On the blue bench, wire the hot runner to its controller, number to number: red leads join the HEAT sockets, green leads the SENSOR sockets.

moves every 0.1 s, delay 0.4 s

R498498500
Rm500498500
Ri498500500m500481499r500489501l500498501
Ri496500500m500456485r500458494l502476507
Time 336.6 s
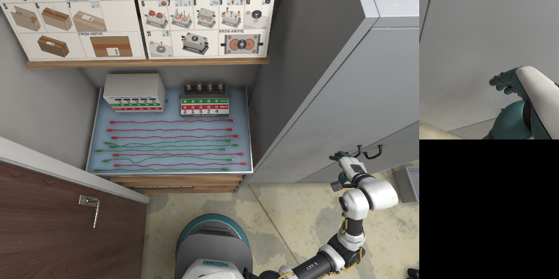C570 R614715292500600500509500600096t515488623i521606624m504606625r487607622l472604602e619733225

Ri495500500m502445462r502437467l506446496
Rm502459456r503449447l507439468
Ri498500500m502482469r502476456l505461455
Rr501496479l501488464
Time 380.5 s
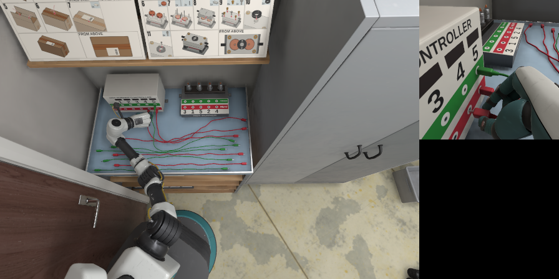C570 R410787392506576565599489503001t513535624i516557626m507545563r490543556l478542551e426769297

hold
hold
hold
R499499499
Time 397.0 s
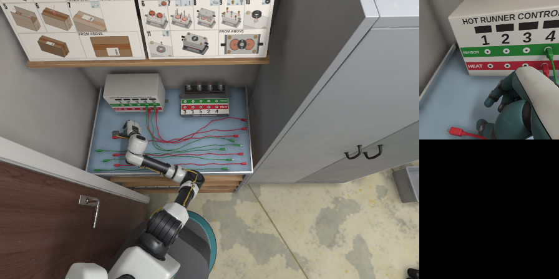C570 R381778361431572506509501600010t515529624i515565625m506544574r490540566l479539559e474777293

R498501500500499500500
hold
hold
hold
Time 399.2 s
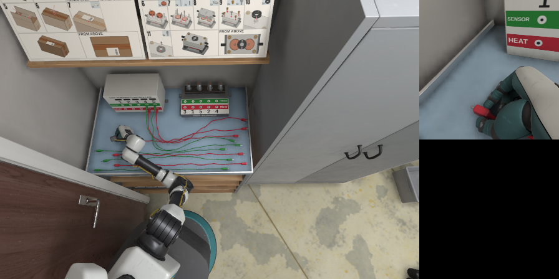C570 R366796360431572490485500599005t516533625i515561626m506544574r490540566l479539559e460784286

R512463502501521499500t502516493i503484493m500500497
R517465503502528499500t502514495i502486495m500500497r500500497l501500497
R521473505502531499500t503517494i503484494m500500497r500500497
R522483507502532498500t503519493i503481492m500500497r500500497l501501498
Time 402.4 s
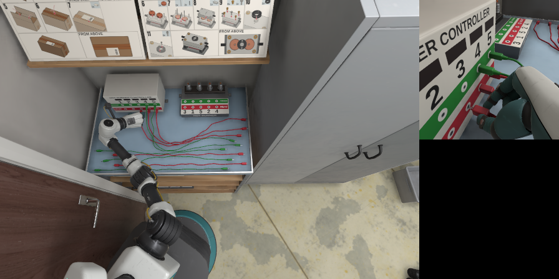C570 R399787392502579561599490510001t517536624i516559626m506545562r489543555l478542551e419765295

Rt503520493i504479491
Rt503522491i504476489
Rt503525489i503474487
Rt503526488i504473487
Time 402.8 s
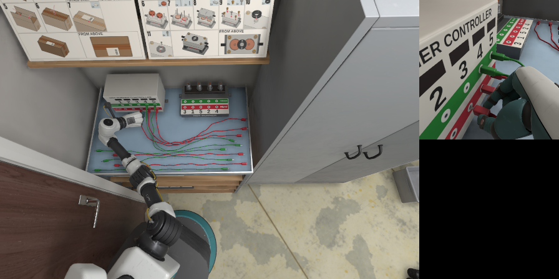C570 R398787392502579561599490510001t516536624i516559626m506545562r489543555l478542551e418764296

hold
R500498500
R500498502
R499498502
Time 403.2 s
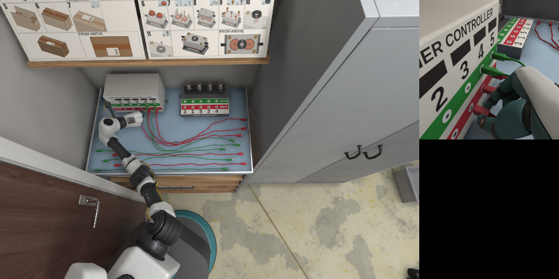C570 R398787393502579561599490510000t516536624i516558625m506545562r489543555l478542551e418763296

hold
R499499501
hold
hold
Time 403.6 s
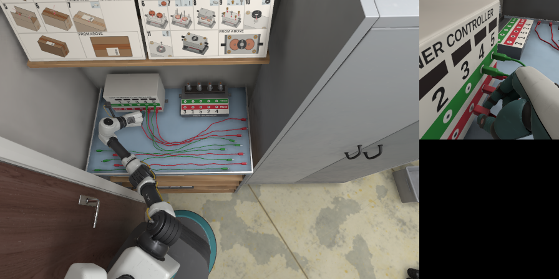C570 R398787393502579561599490510000t516537624i516558625m506545562r489543555l478542551e418763296

Rt504529487i506471485
R499498502t505531485i507468483
R499499503
R499499504t505532484
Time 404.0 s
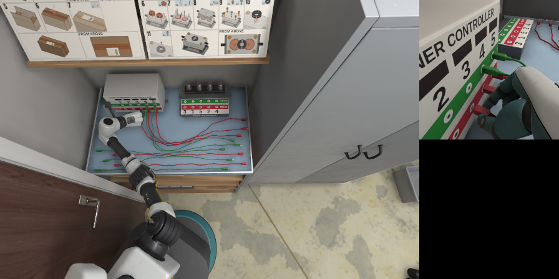C570 R398787393502579561599490510000t516537624i516558625m506545562r489543555l478542551e418763297

R498499505
R498499505
R498499505
R498499506
hold
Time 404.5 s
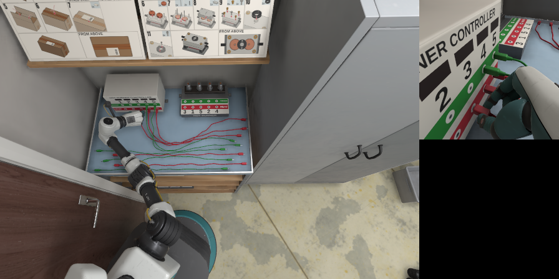C570 R398787394502579561599490510000t517537624i516558625m506545562r489543555l478542551e417762297

Rt505530485i507467482
hold
hold
R499499500500499500500t503516494i503482493
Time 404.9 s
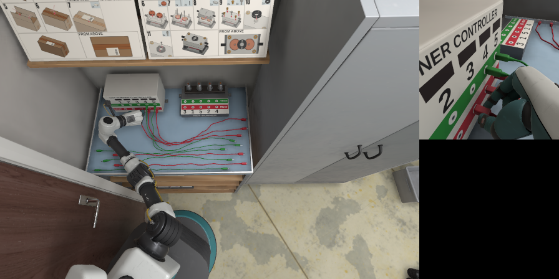C570 R398787395502579561599490510000t516538623i516559625m506545562r489543555l478542551e416761298

R501499497t501500500i500499500
R501498497500500500500t500498500i500502500
R501496496t500496500i500504500
R499489493500498500500t499494500i499505500m500500502r500499502l500499501
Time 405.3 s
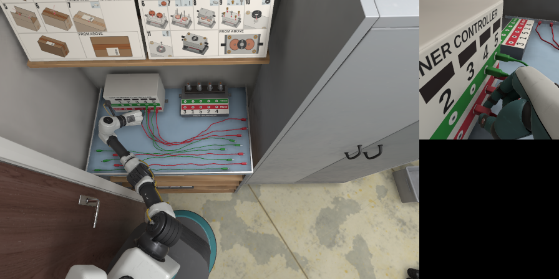C570 R398787395502579561599490510000t515538623i516559625m506545562r489543555l478542551e416760298

R498481489500495500500t499494500m500497504r501496504l501497503
R495475482500489501500i500501500m500499505r500499505l501498506
R491474475500482502500m500499508r500499503l501499504
R486477469500476502500t500500501r500500506l500500502
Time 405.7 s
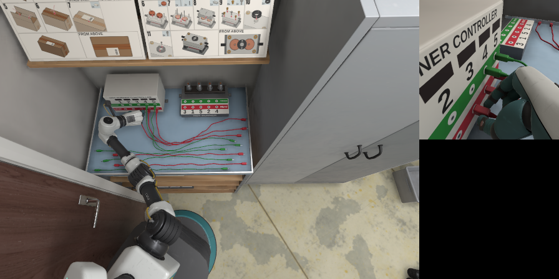C570 R398787394502579561599490510005t516534624i516563626m506545562r489543556l478542551e417762297

R482481466500472503500m500500505l500500502
R478487464500471503500r500500504
R477491463500470503500m500500502r500500502
R476496464500470503500l500500502
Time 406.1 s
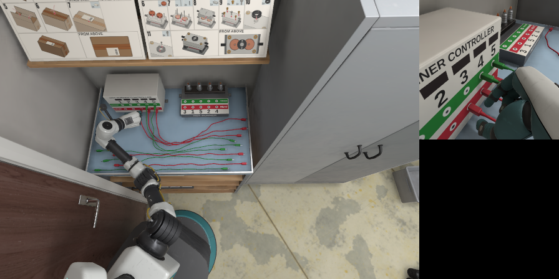C570 R395778387489579560596491528010t515529624i515565626m507543570r490541561l478540556e422769294

R475499465499470504500
R474501466499470504500l501500501
R474503467500470503500l501500501
R473506467500469503500
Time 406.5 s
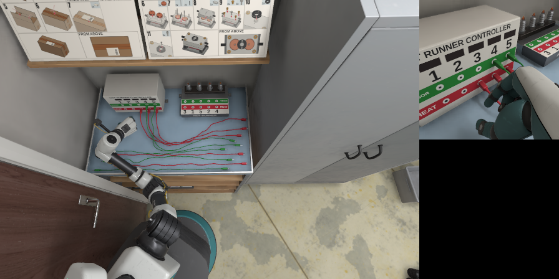C570 R385773372463579550576495564010t515529625i515565626m507543573r490540566l478540557e430780285

R473508468500469504500l500499501
R473510470499470504500
R473513472499470503500
R473516475500470503500
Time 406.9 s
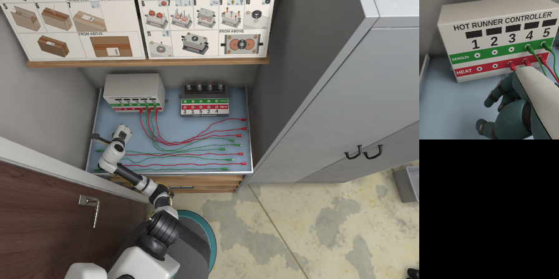C570 R374775358443577529543498590010t515529625i515565626m507543574r490540566l479540559e437786277

R475518479500471504500
R483516487499480503500
R490511494499490501500
hold
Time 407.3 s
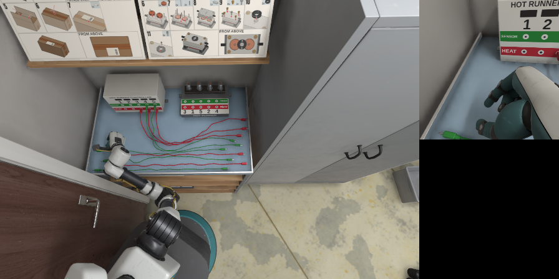C570 R362780345433574502502500600010t515529625i515565626m507543574r490540566l478539560e443789274

hold
hold
hold
hold
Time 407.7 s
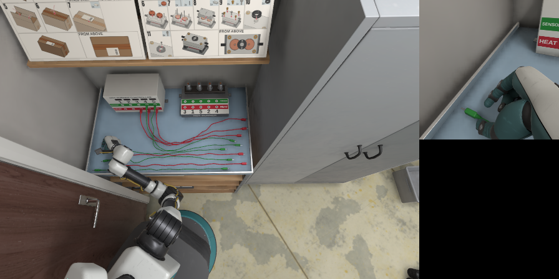C570 R355786340433572485478500598010t515529625i515565626m507543574r490540566l478539560e447789275

R490504500500499501500
R480510500
R476518500
R480521500
R488518499
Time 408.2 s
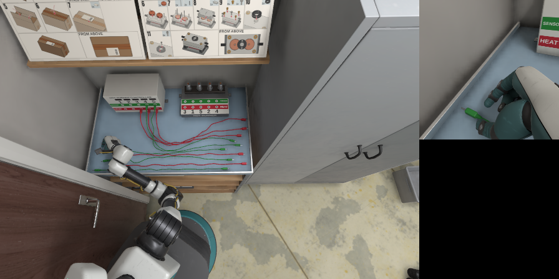C570 R355786340433572485478500598010t515529625i515565626m507543574r490540566l478539560e447789275

R495511499
R500504499
hold
hold
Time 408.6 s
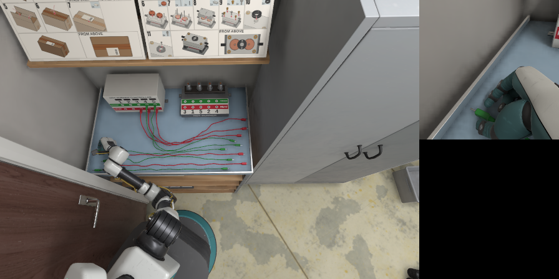C570 R346794341432572484477500597010t515529625i515565626m507543574r490540566l478539560e440789272

Rt498499500
Rt498499499
Rt499506500i500494500
R500501499t499505500
Ri500494500
Rt499506500i501493500
R501495498i501493500
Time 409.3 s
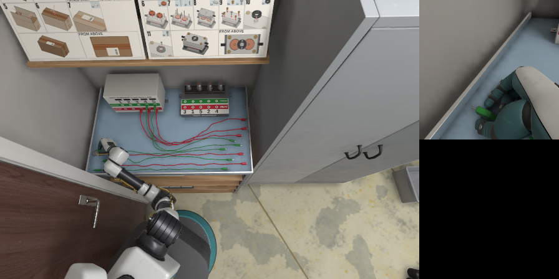C570 R346796341432572484477500597010t516529625i516565626m507543574r490540566l478539560e439789271

R502486499500502500500t499502499i501496499
R507474502500509500500t500511496i502488495m500500499r500500499l501501498
R515464506499518501500t502517493i503483492m500500497r500500497
R523462510498524501500t502514495i502487495l501500497
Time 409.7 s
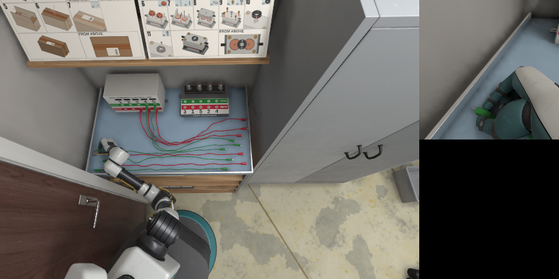C570 R346796341432572484477499597002t516534625i516559626m507543574r490540566l478539560e439789271

R529465514498528501500t502516494i502485494m500500497r500500497l501500497
R532473517499530501500t503518493i502482492m500500497r500500497
R534479520499531501500t503521492i503479491m500500497r500500497l500500498
R535483521499530501500t504523491i505476489m500500497r500500497l500500498
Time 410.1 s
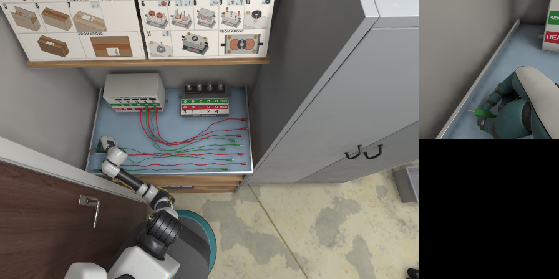C570 R349788343430571492489500599000t515535624i517556626m507543573r490540565l479539558e437789270

R536485522498530501500t504526489i505474487m500500497l500500498
R536489523498530501500t504527488i505473487m500500497r500501497l500501498
R536491525499531501500m500500497l500501498
R535493526499531501500t505527488m500500497l500501498
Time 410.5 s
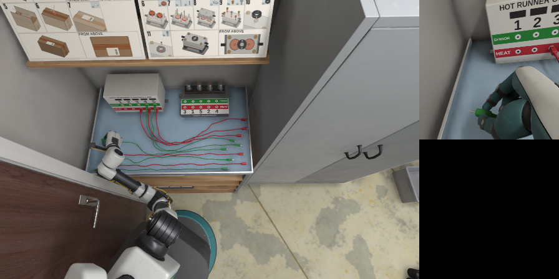C570 R361777351431570519529503596000t515536624i516557625m507543569r490540561l479539555e434788270

R533496526498530501500i505473486m500501498r499501498
R532498528498530501500
R532499530499531501500t504523490i504476488m500501499r500501499l500501499
R529502532499530501500t504521492i504479491r500502499
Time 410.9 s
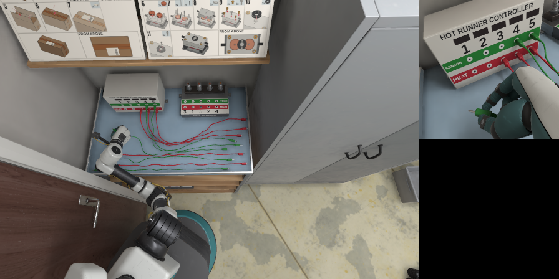C570 R376772361443569544566506575000t515537624i517557626m507544565r490541558l479540553e433786276

R525505534498529501500t504518493i504481492
R518507530498523500500t503512496i502487495
R510505521499514500500t503514495i500484493
R504503511500506500500t504517494i496480491
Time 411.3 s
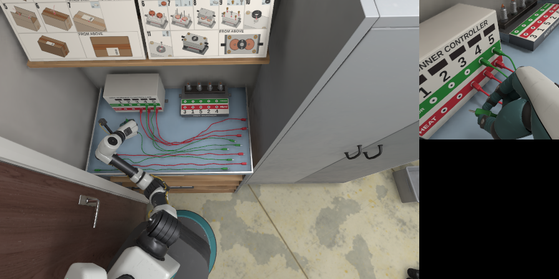C570 R390772374465570562591509541000t516537624i516556625m507545563r490542556l478541551e431780285

Rt505515495i501483493
R501499499t504512496i501487495
hold
hold
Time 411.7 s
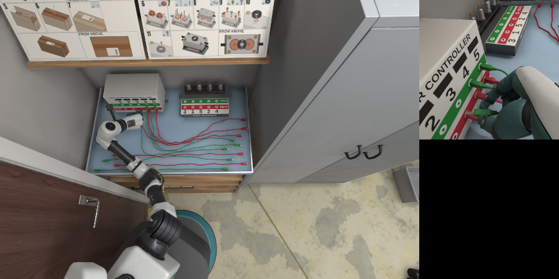C570 R399775387486571569599510510000t515537624i518557626m507545563r490543556l478542551e426771294

Rt501512496
hold
R500497499500499500500
R501497502501493500500
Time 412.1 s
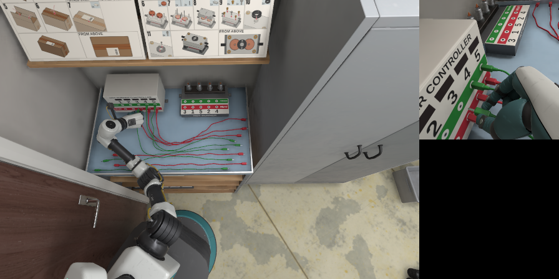C570 R399776388486571569599510509000t518536624i516557626m507545563r490543556l478542551e426770294

R501497504501490500500
R502498505501493500500
R501497505
R500498505t499512496
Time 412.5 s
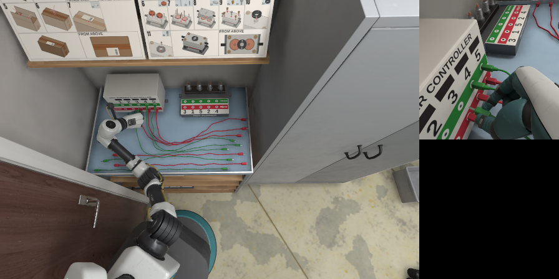C570 R399776388486571569599510509000t519536624i516557625m507545563r490543556l478542551e426770294

R499498505
R500498504
R501498503
hold
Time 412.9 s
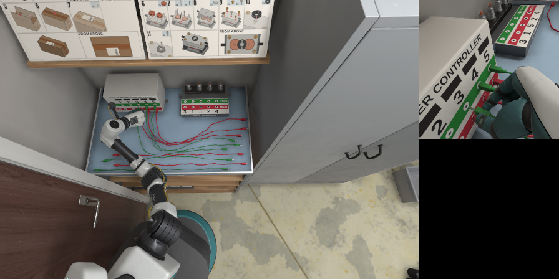C570 R399775390480570568598510519000t519536624i516557625m507545563r490543556l478542551e429771295

Rt500513496
Rt501516495i503483494
Rt501519493i503481492
Rt502522491i504477490
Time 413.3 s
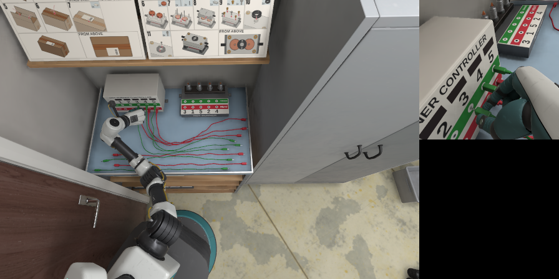C570 R399775393480570568598510518000t518536624i516557625m507545563r490543556l478542551e429770296

R500498500t503527488i506471486
R499498502t503532484i507467482
R499497503i507466481
R499498504
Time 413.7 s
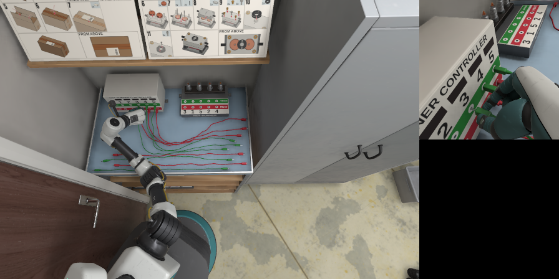C570 R399775393480570568598510518000t517536624i516557626m507545563r490543556l478542551e429770296

R499498504
R498498504
R498498505
R498499506
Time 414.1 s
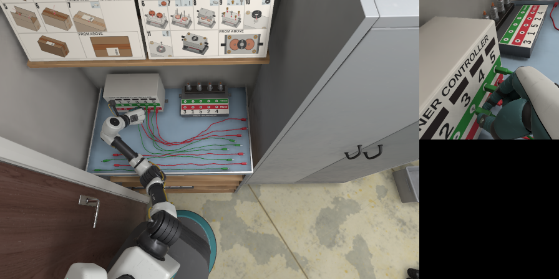C570 R399775393480570568598510518000t517537624i516557626m507545563r490543556l478542551e428769297

R498499506
R498499506
R498499506
hold
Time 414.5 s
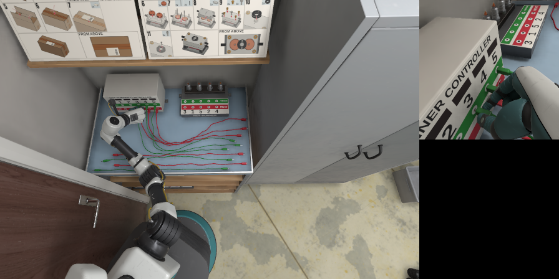C570 R399775394480570568598510518000t517537624i516557626m507545563r490543556l478542551e428768297

hold
R499499501t502520492i504478491
R499498497t500503499i500496499
R499497496500500500500t500498500i500502500
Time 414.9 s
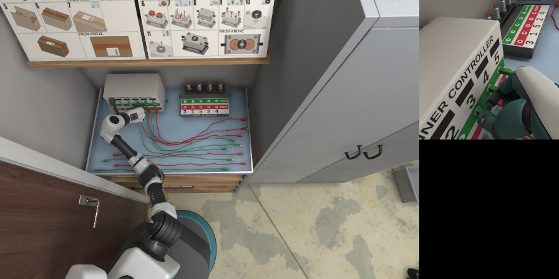C570 R399775395480571568598510518000t517537624i516557626m507545563r490543556l478542551e427767298

R499495496t500496500i500503500
R500489493500498500500t499493500i499507499m500500502r500499501l500499501
R501482488501495500500t499493500i499506499r500499502
R502477479501489500500t499496500m500499507r500498506l501498505
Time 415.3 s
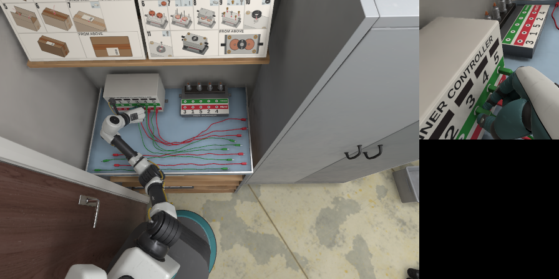C570 R399775395480570568598510518000t517537624i516558626m507545563r490543556l478542551e428768298

R501478471501482499500t499499500i500501500m500499504r500499504l501499504
R498483464501476499500m499499507r500499507l501498504
R496489461502473498500m499500505l501499503
R493495460502471498500i500499500m500500505r500499504
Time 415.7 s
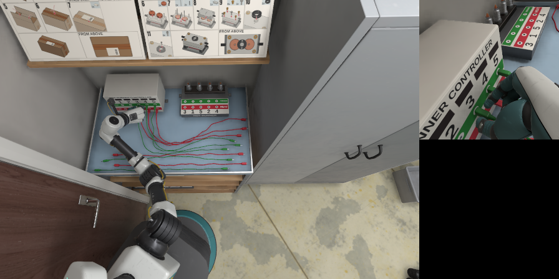C570 R399772393478570568597510521009t516530624i515564625m507545564r490542557l478541551e429769297

R492500460501471499500l500500502
R491504461501471499500r500500501
R490506462501472499500l500500501
R489509462502472499500l500500501
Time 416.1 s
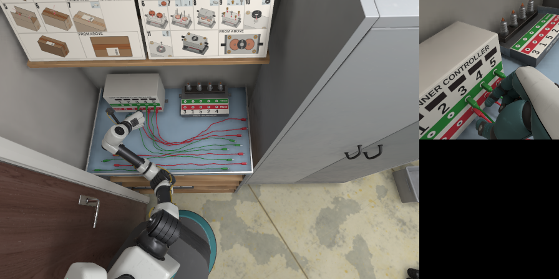C570 R398765380460570559587508549011t515529624i515566625m506543571r490541564l479539557e441777293

R488511463502471499500
R487514464501471499500
R486515465501471499500
R485518467501472499500
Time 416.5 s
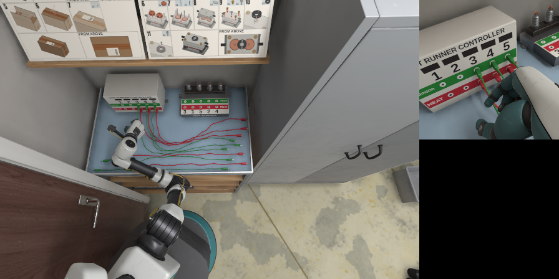C570 R393767364441570540561505579010t515529624i515565625m507543574r490540566l479539559e458783288

R485520469501472499500
R484523472501472499500
R484523477501473500500
R487519487501482500500
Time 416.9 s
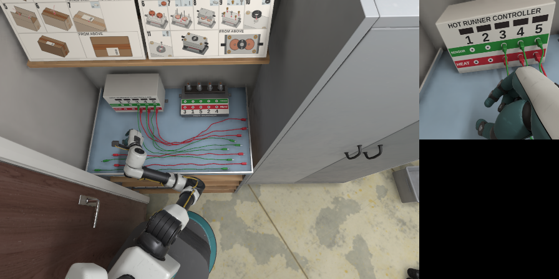C570 R388773348431571516524502597010t515529624i515565625m507543574r490540566l478539559e477781285

R492512495500491500500
R495505499500497500500
hold
hold
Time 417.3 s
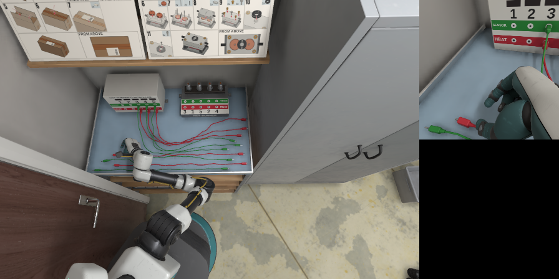C570 R382782335431572490486500599010t515529624i515565625m507543574r490540566l478539559e488777285

hold
R490504501
R481510502500499499500
R475518502
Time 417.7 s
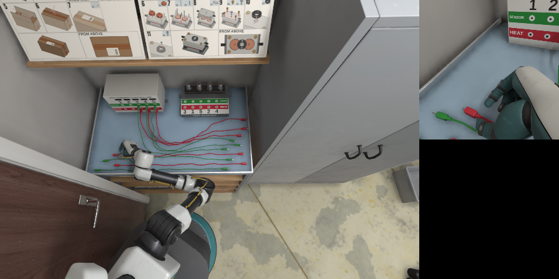C570 R380786334432572484477500597010t515529624i515565625m507543574r490540566l478539559e487778284

R478522501
R486520500
R495512500
hold
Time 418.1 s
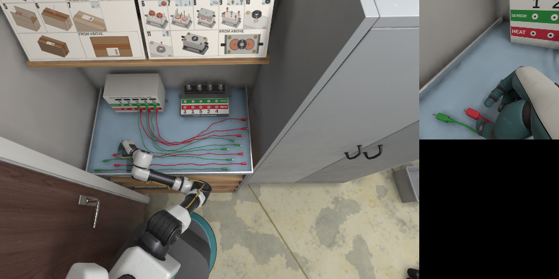C570 R376788335432572484477500597010t515529624i515565625m507543574r490540566l478539559e480783280

hold
R500500499
hold
hold
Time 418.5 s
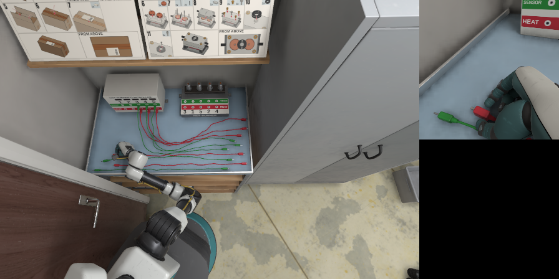C570 R370796335433572483477501597010t515529624i515565625m507543574r490540566l478539559e470789274

Rt499504500i500496500
R499501499
Ri500495500
R500498499t499504500i500495500
R501489500500503500500t499504500i500495500
R501478502500506500500t499502500
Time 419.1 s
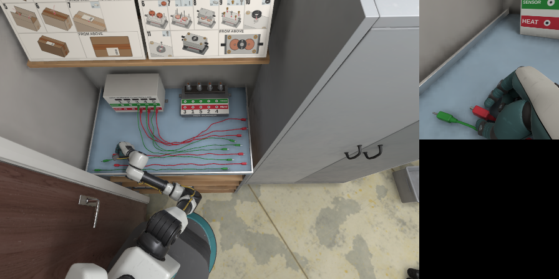C570 R370796335433572484477500597009t516530624i515564625m507543574r490540566l478539559e470789274

R503468507501515500500t501509497i502490496m500500499r500500499l501501499
R506466512500523500500t503519492i504480491m500500497r500500497l501501498
R509470516500529500500t504527488i505474487l501500497
R509477520500531500500m500500497r500500497l501500497
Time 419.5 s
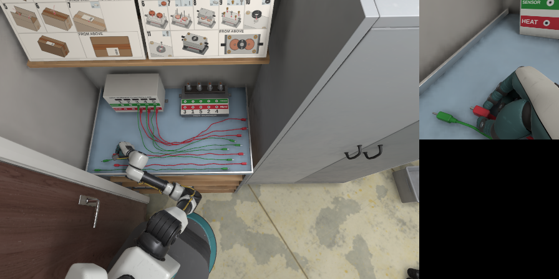C570 R371795336433572484478500598003t515533625i516560626m507543574r490540566l478539559e470789274

R510485523500531500500m500500497r500500497
R510491525500531499500m500500497r500500497l500500498
R511495526500531499500t505525489m500500497r500500497l500500498
R510497527501532500500
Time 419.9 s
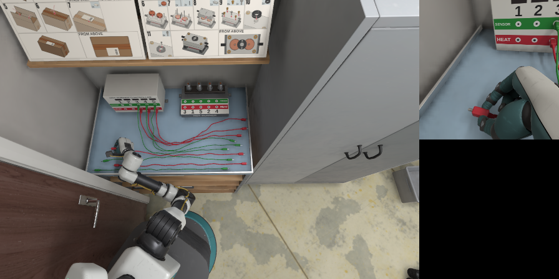C570 R373783341431572504506500600000t515535623i517557625m507543571r490540564l479539557e460791272

R510499528501531500500m500500497r500501497l500501498
R509501529500531499500
R509503531500531499500m500500497l500501498
R509505532500531500500t506525489m500501498r499501498
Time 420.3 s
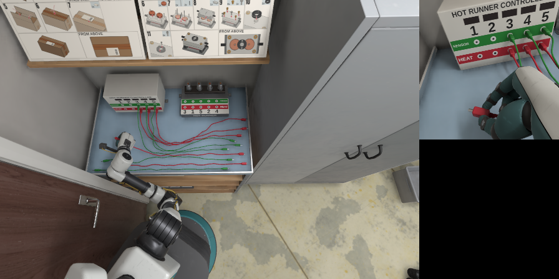C570 R378779352439572532547501588000t514536623i517557625m507544568r490540560l479539554e444791270

R509508533500530500500
R508509534500529500500
R506509533501526500500m500501499r500502499l500501499
R504509531501523499500
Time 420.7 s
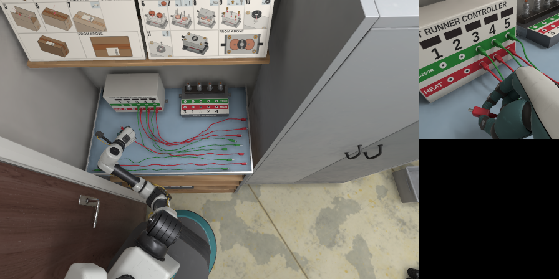C570 R382780366458572555580500560000t514536623i517557625m507544565r490541558l479540552e432785275

R503509523500516499500
R502506515500508500500
R501503506
R501500501500501500500
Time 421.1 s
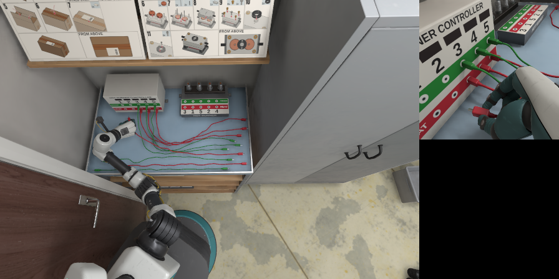C570 R386784380483572567597500524000t515536623i517557625m507545563r490542556l478541551e421774285

hold
hold
hold
R500498499
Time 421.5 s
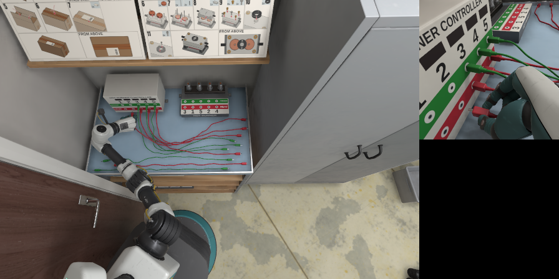C570 R387787388494572569600500509001t515536623i517557625m507545563r490543556l478542550e415766291

hold
R500496502496504501500t506525489
R500495505492508501500
R500495506493507500500
R500498504
